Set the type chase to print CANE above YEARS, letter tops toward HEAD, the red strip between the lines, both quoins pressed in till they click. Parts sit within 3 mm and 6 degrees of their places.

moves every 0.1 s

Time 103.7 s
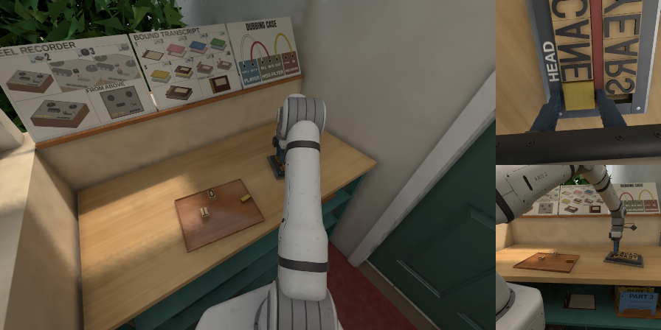C543 R540666441500600501521501402048e532564358

hold
hold
hold
R501496500
R501491501
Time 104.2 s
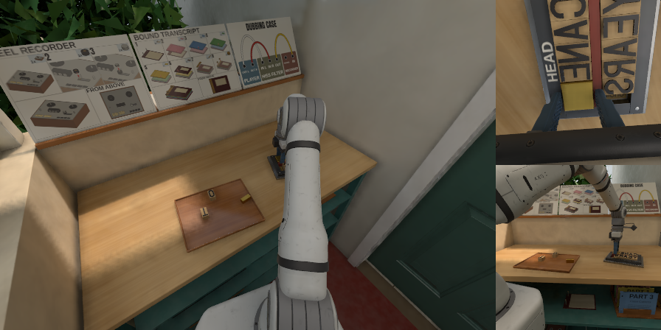C543 R540666440500600501521500402045e532564358

R501490501500500501500
R500493500
hold
hold
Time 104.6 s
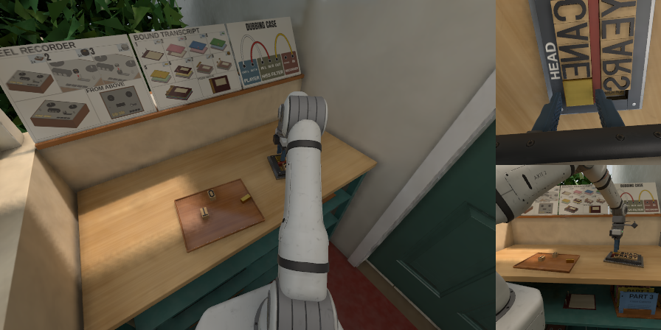C543 R540663440500600501521501402045e532563357

R500500500500500500472
hold
R501501500
hold
hold
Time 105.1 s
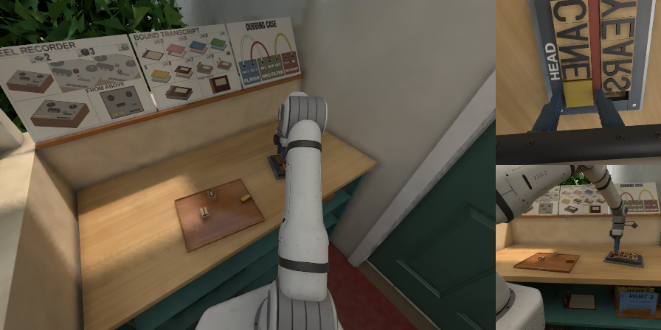C543 R540663441500600501521501402044e532563358

hold
hold
hold
hold
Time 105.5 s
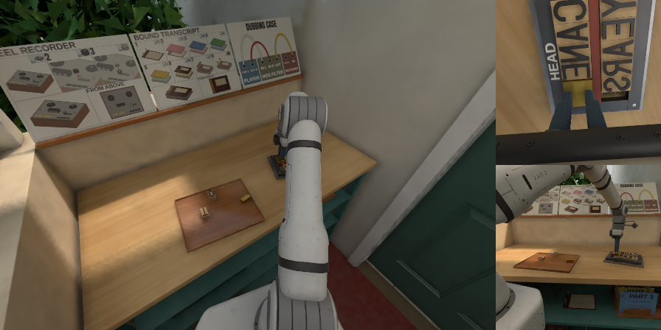C543 R540663441500600501521501402017e532563358

hold
hold
R500501500
hold
R500501500
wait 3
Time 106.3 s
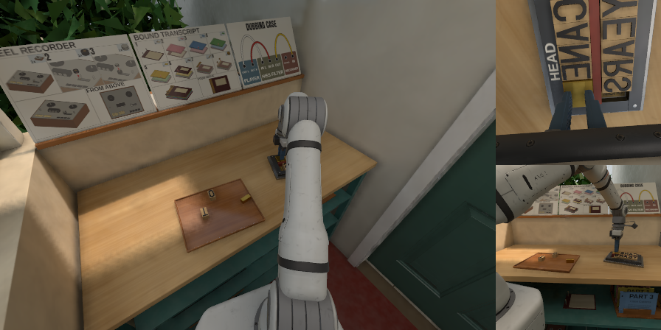C543 R540664441500600501521501402017e532563358

R500503499
R500506499
R500508500
R500507500
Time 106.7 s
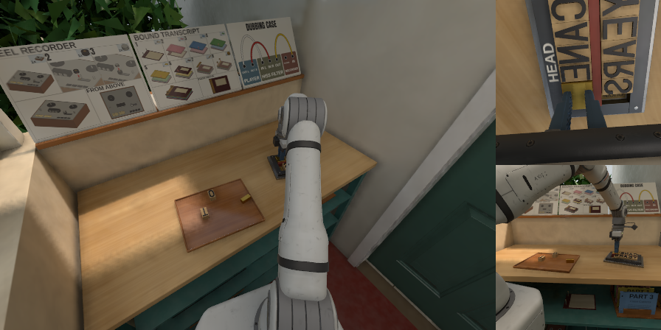C542 R540665441500600501521501402017e532564359

R500508500
R500510500
hold
hold
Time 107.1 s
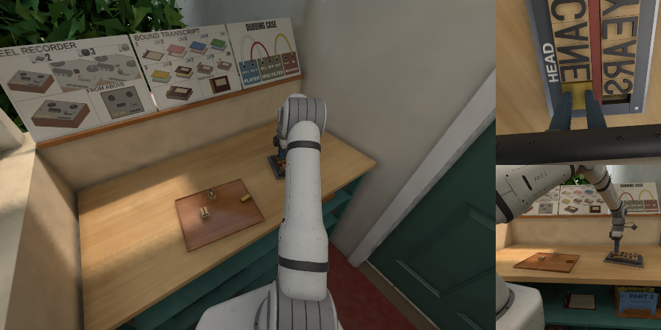C542 R540665441500600501521501402017e532564359

R500500500
R499491499
R496482495500503500500
R491478487500507500537
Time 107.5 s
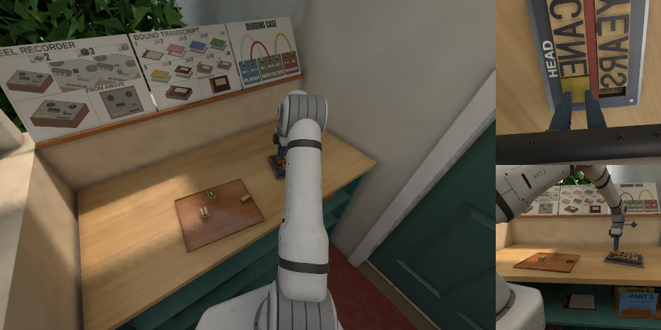C542 R539661439500600500518500402017e532561357

R482483475500513500500
R474488465500519500500
R466492455500524500500
R463497448499527500500
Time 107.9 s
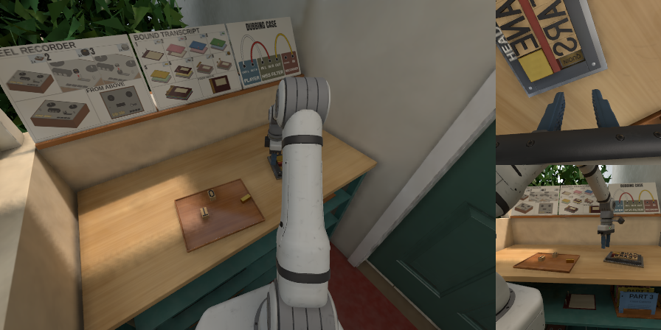C543 R529656426500600501493501400037e527548346

R461499446499528500500
R460500446500529500500
R460502446500529500500
R462506447499529501500
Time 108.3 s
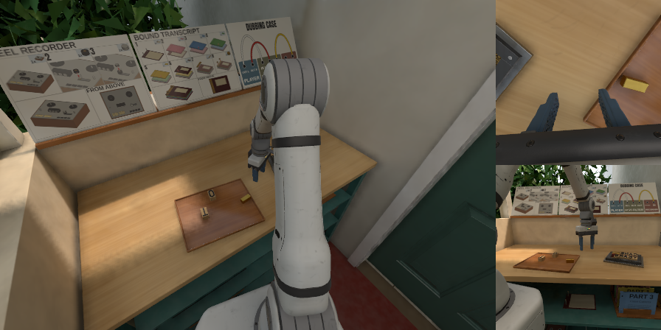C542 R510657399501600501448501415054e519536333

R465510452499526501500
R470513459499522501500
R479512471499516500500
R487508482499510500500
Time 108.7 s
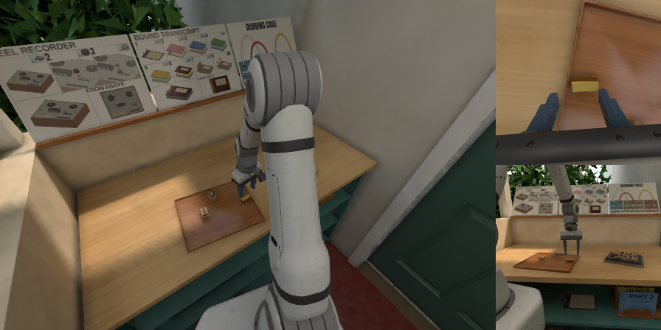C542 R500662385500600501427501432054e513532326

R494504492
R498501497500501501500
R500500500
R501500501500500500500
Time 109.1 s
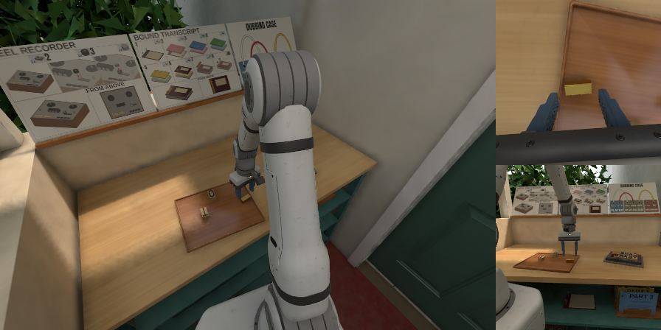C543 R498663382500600500424500435054e512532325

hold
R500500500
hold
R499504500
R499508500
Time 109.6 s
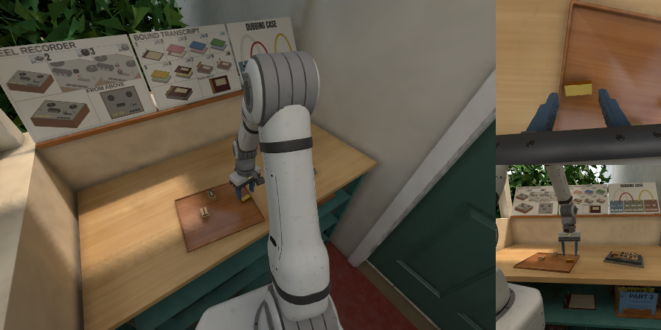C542 R498664383500600500424500435054e512533326

R499511501
R500511500
R500509500
R500505500
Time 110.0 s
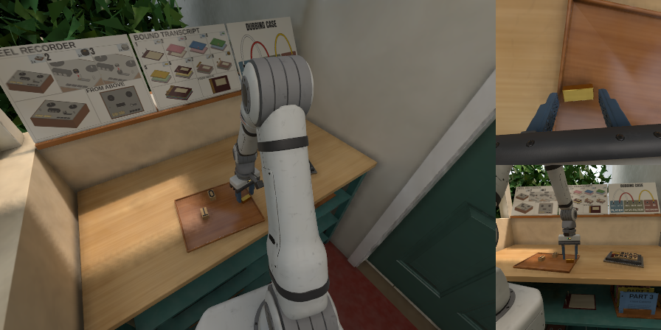C543 R498668383500600500424500435054e511535329

R500502500
hold
hold
R500500500500500500480
hold
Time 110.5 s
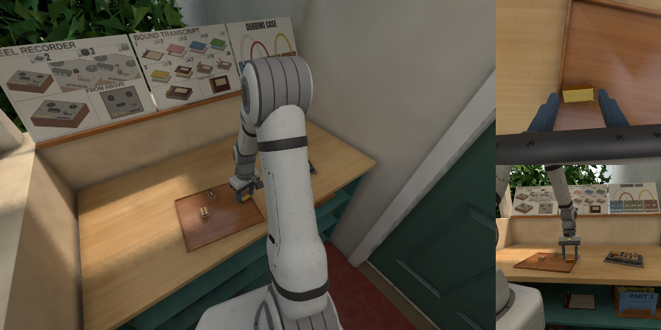C543 R498669383500600500424500435048e511535329

hold
hold
hold
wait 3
R501491499
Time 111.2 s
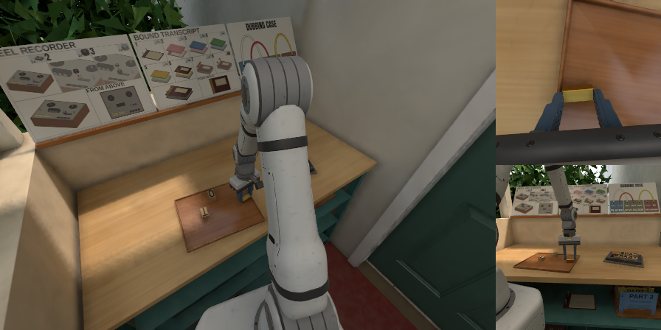C543 R498669383500600500424500435041e511535329

R501482500
R504474504500497500500
R509473509500493500500
R518478519500487500500
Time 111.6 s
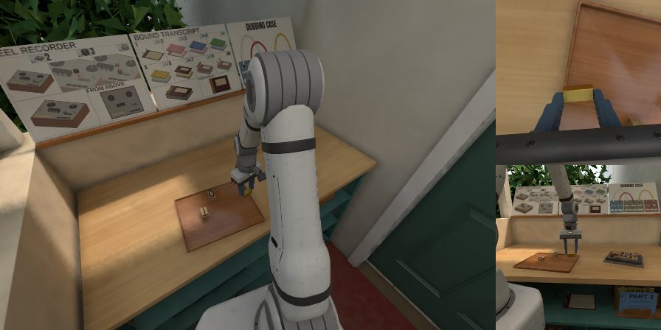C543 R500659385500600500427500431041e513531324

R526485527500481500500
R532493534500476500500
R536498538500473500500
R538500540500471500500
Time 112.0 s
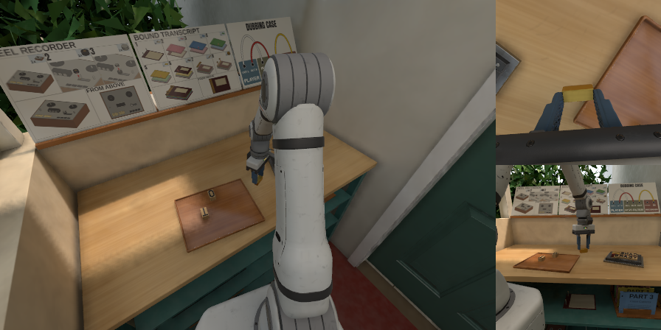C542 R510655396499600500449500414041e519534330

R539501540501471499500
R539503540501471499500
R538504539501472500500
R535506536500474500500
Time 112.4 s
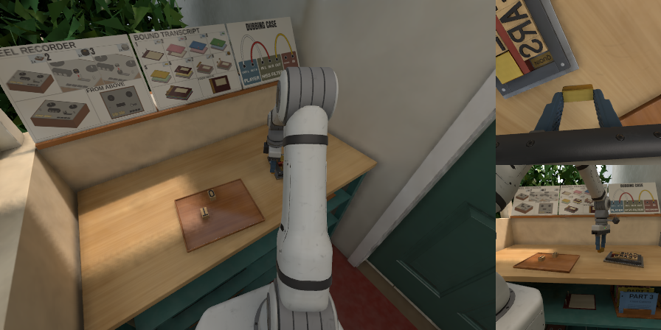C542 R527656413500600500490500400041e527543341

R530508530500478500500
R520507521501484499500
R512505513501490499500
R505502506
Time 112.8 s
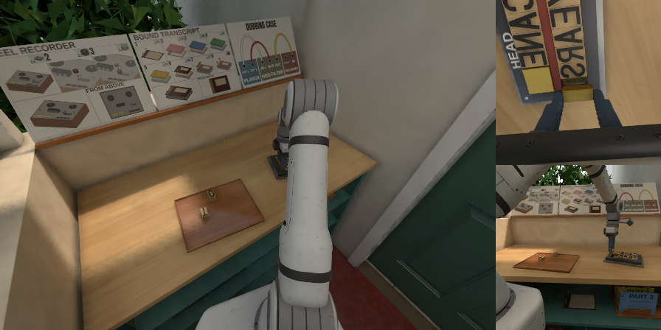C543 R539659425500600500520500402041e531550348

R502501501500499500500
hold
hold
hold
hold
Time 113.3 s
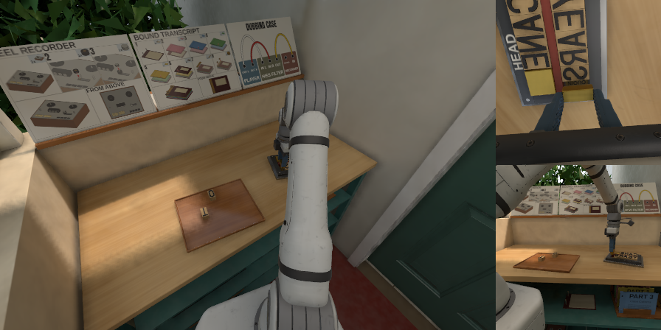C543 R539659426500600500521500402041e532550348

R499504500
R499508500500500501500
R500508500
R501505501
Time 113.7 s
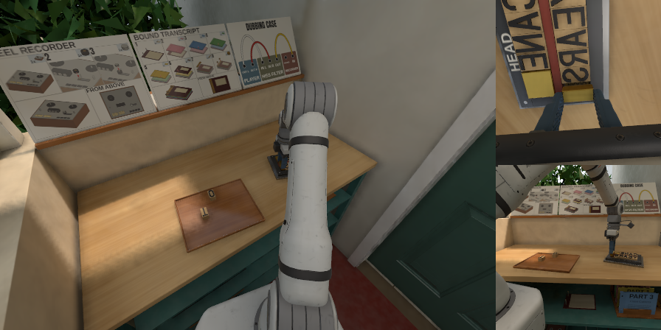C543 R539662426499600500521500402041e532552349

R501503502
R501502503
R501503502
R501506500
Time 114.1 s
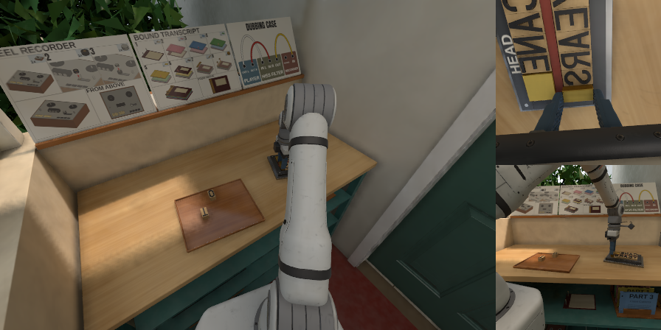C542 R539663427499600500521500402041e532553350

R500508500
R499508500
R499505499
hold
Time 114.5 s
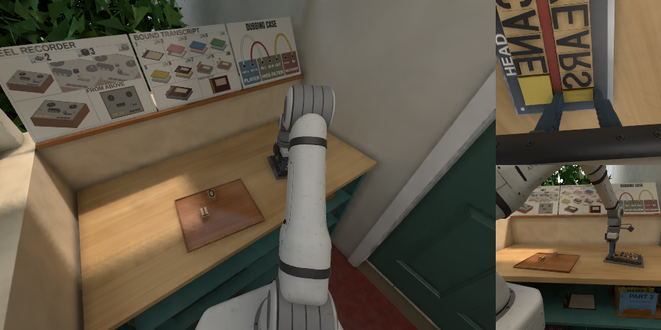C542 R539666427499600500521500402041e532554351

hold
R500501500500500500510
R500501500500500500504
hold
hold
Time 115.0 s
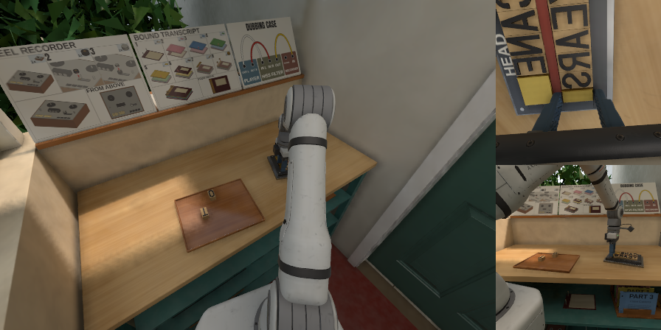C542 R539666427499600500521500402045e532554351

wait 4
R501496501
R501491501501500499500
R501491500
R500493499
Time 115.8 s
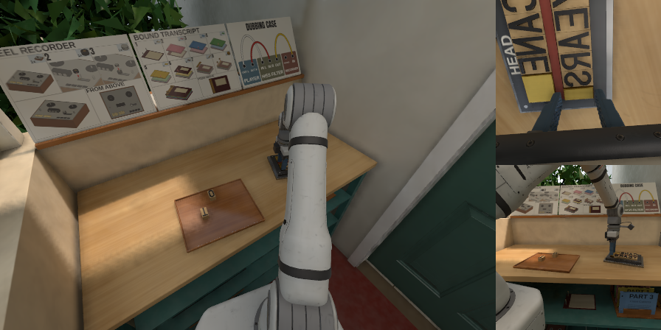C542 R539664427500600501521501402045e532553350

hold
hold
R500500500500500500472
hold
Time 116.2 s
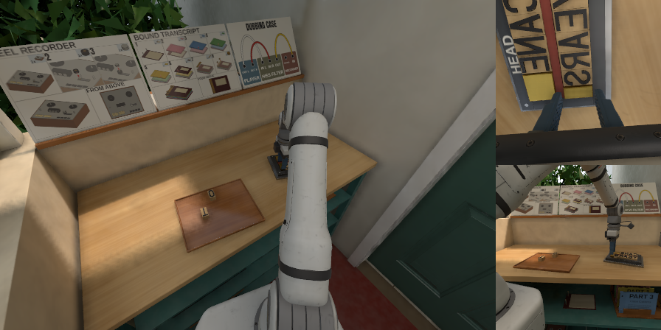C543 R539663427500600501521501402039e532552350

R500501500
hold
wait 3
R500500500
R500501500
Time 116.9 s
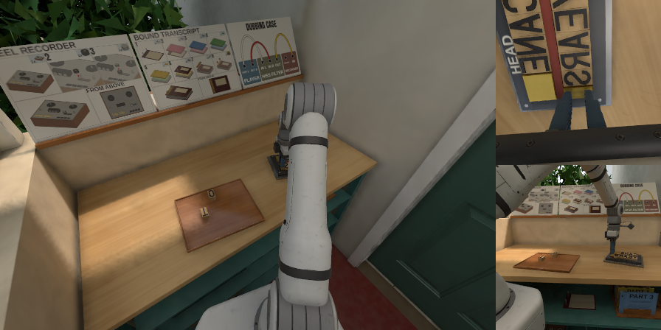C543 R539663427500600501521501402017e532552350

hold
hold
hold
R500504499
R500507500
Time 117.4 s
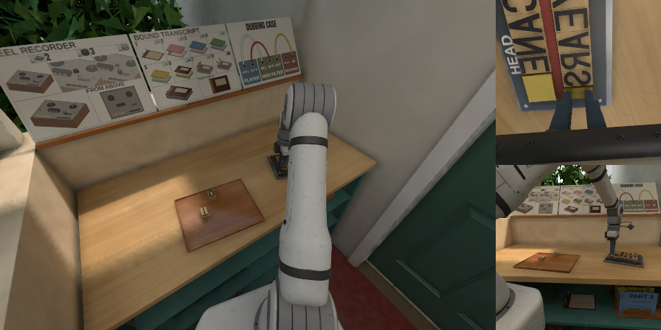C543 R539664427500600501521501402017e532553350

R500508500
R500506500
R500509500
R500510500
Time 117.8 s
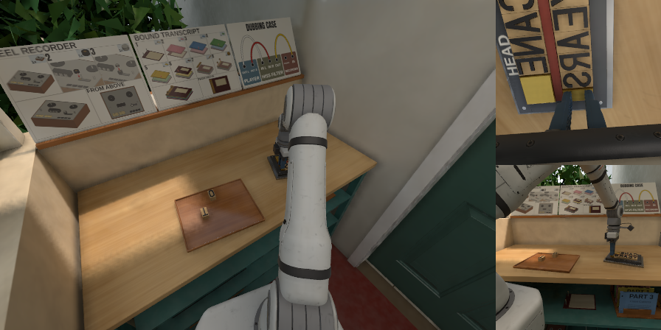C542 R539666427500600501521501402017e532554351

R500510500
hold
hold
R500499500
R500488501500500501540
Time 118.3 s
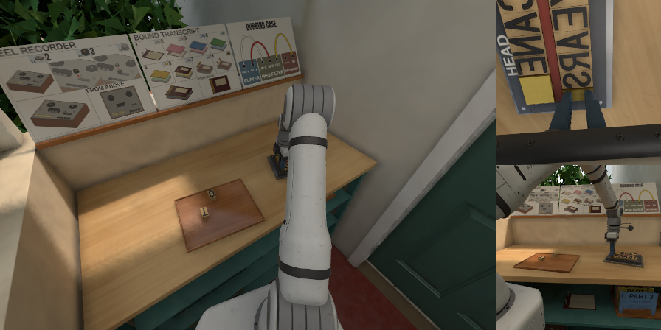C542 R539665427500600500521500402017e532553351

R500474502500500500540
R500465503500500500540
R499464507500500500540
R499466510500500500540
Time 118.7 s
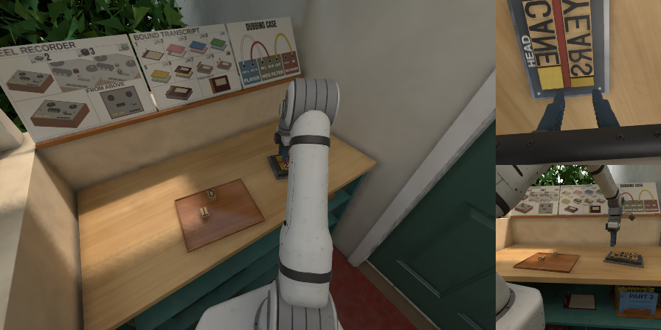C543 R539651429500600500521500402042e531549347

R498470511500500500540
R498476511500500500540
R499484508500500500540
R500490506500500500536
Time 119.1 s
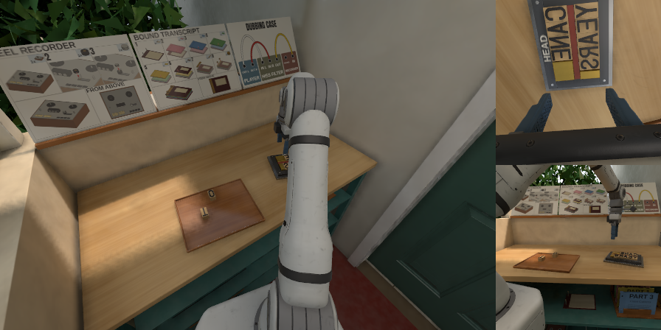C543 R539642433500600500521500402078e531549346

R500495503
hold
hold
hold
